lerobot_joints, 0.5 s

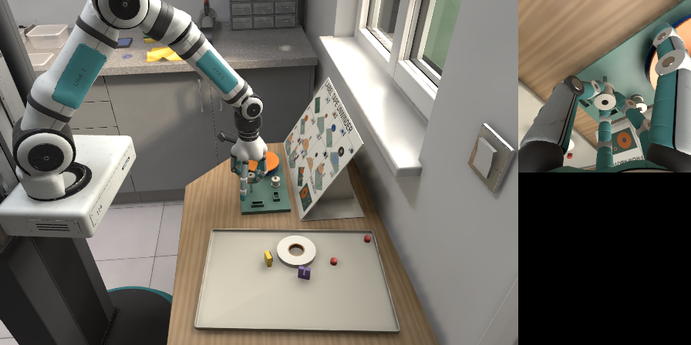R joints -31 33 110 0 37 21, 487 257 76, 0 0 -100, 99 16 0, 16, tips 0 -15 146, 89 -29 145, 10 13 146, -9 14 146, -89 -29 145. Torso joints 651. Base. Camera 590 -693 820, -6 79 -60, 100 6 -2
{"j1.pos": -30.9, "j2.pos": 33.3, "j3.pos": 110.3, "j4.pos": 0.1, "j5.pos": 36.5, "j6.pos": 21.4, "grip.pos": 10, "thumb_x.pos": 0.0, "thumb_y.pos": -15.0, "thumb_z.pos": 146.1, "index_x.pos": 89.0, "index_y.pos": -29.0, "index_z.pos": 145.1, "middle_x.pos": 9.6, "middle_y.pos": 13.3, "middle_z.pos": 146.2, "ring_x.pos": -9.2, "ring_y.pos": 13.6, "ring_z.pos": 146.3, "little_x.pos": -89.2, "little_y.pos": -28.7, "little_z.pos": 145.4, "t1.pos": 650.6, "forward.pos": 0.0, "left.pos": 0.0, "turn_left.pos": 0.0}

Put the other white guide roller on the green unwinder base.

{"j1.pos": -30.9, "j2.pos": 34.4, "j3.pos": 110.1, "j4.pos": 0.1, "j5.pos": 35.5, "j6.pos": 21.4, "grip.pos": 0, "thumb_x.pos": 0.0, "thumb_y.pos": 2.5, "thumb_z.pos": 134.9, "index_x.pos": 89.4, "index_y.pos": -29.1, "index_z.pos": 145.0, "middle_x.pos": 1.1, "middle_y.pos": -1.3, "middle_z.pos": 136.3, "ring_x.pos": 0.8, "ring_y.pos": -1.4, "ring_z.pos": 136.1, "little_x.pos": -89.5, "little_y.pos": -29.0, "little_z.pos": 145.1, "t1.pos": 650.5, "forward.pos": 0.0, "left.pos": 0.1, "turn_left.pos": 0.0}
